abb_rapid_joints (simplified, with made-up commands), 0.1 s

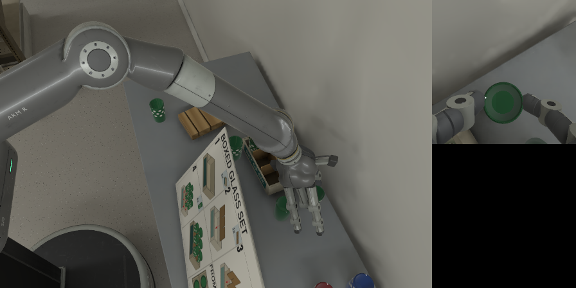R joints -24 73 -33 67 19 24 109, 862 7 82, 46 -24 -86, -46 -89 0, 40, tips 0 -34 176, 30 111 168, 0 29 178, -30 109 169. Torso joints 857. Camera 538 -346 964, 9 53 -84, 98 -18 -2
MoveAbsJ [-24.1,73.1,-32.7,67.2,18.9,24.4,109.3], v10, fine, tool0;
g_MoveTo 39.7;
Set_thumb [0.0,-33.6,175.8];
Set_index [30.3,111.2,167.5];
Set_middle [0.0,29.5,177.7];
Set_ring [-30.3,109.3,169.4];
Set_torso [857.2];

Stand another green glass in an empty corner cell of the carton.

MoveAbsJ [-24.1,72.9,-32.7,67.3,18.9,24.5,109.3], v10, fine, tool0;
g_MoveTo 25.3;
Set_thumb [0.0,-22.3,172.9];
Set_index [30.3,103.2,172.5];
Set_middle [0.0,12.6,172.5];
Set_ring [-30.3,108.3,170.4];
